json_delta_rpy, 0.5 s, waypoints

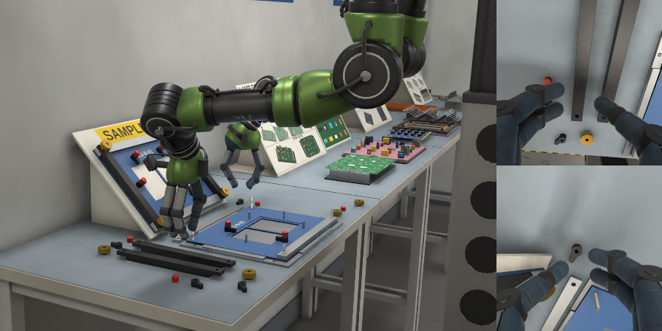R 518 -252 52, -1 0 -100, -85 -53 1, 20, tips 0 -20 146, 12 18 147, -12 18 146. L 398 214 82, 1 0 -100, 1 -100 0, 31, tips 0 24 145, 12 -23 146, -12 -23 146. Base. Camera -227 1228 468, 43 -88 -22, -89 -45 3

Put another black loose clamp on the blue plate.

{"right": {"position": {"x": 4.8, "y": 1.2, "z": -39.5}, "rotation": {"roll": -0.3, "pitch": -0.6, "yaw": -6.6}, "thumb": {"thumb_x": 0.0, "thumb_y": -0.2, "thumb_z": 0.3}, "index": {"index_x": 0.0, "index_y": -0.1, "index_z": 0.0}, "middle": {"middle_x": 0.0, "middle_y": 0.1, "middle_z": 0.8}}, "left": {"position": {"x": -0.1, "y": -0.2, "z": 0.0}, "grip": 0.25, "thumb": {"thumb_x": 0.0, "thumb_y": 0.3, "thumb_z": 0.1}, "index": {"index_x": 0.0, "index_y": -0.4, "index_z": 0.1}, "middle": {"middle_x": 0.0, "middle_y": -0.4, "middle_z": 0.1}}}
